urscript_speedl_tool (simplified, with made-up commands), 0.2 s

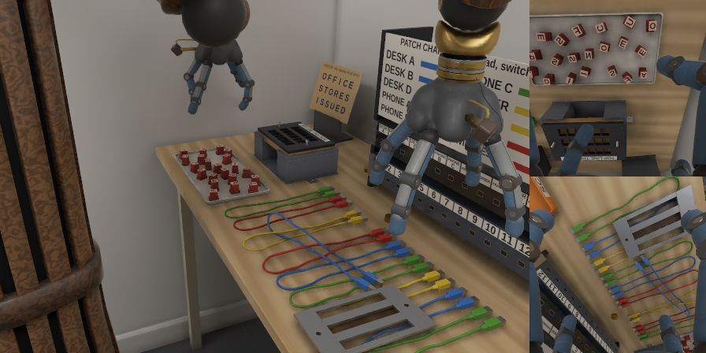R 259 333 647, 0 100 0, -69 0 73, 195, tips 0 -110 179, 109 0 179, 0 109 179, -109 0 179. L -121 366 1283, 0 100 0, -92 0 38, 123, tips 0 77 179, 145 0 158, 0 -66 179, -145 0 159. Camera 550, 0 42 91, 100 0 0

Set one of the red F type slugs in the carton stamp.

right: speedl(in_tool([0.000, 0.000, 0.000, 0.00, 0.00, 0.00]), a=5)
right: rq_move(0)
right: set_thumb([0.000, 0.000, 0.000])
right: set_index([0.000, 0.000, 0.000])
right: set_middle([0.000, 0.000, 0.000])
right: set_ring([0.000, 0.000, 0.000])
left: speedl(in_tool([-0.065, 0.002, 0.072, 0.01, -0.03, 0.04]), a=5)
left: rq_move(118)
left: set_thumb([0.000, -0.027, 0.000])
left: set_index([0.000, 0.000, 0.000])
left: set_middle([0.000, 0.037, 0.000])
left: set_ring([0.000, 0.000, 0.000])
